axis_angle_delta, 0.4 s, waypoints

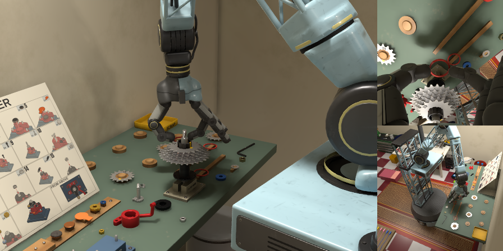R 595 -145 101, -3 -3 -100, -67 -74 4, 32, tips 0 -29 158, 30 118 163, 0 26 160, -30 112 167. Camera -206 791 618, 60 -72 -36, -77 -64 0

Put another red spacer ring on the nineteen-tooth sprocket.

position: -6.2 6.2 10.5; rotation: -0.05 0.08 1.00 6.6; gripper: 1.7; thumb: 0.0 0.3 -0.1; index: 0.0 0.1 0.0; middle: 0.0 -0.5 -0.2; ring: 0.0 0.0 0.0
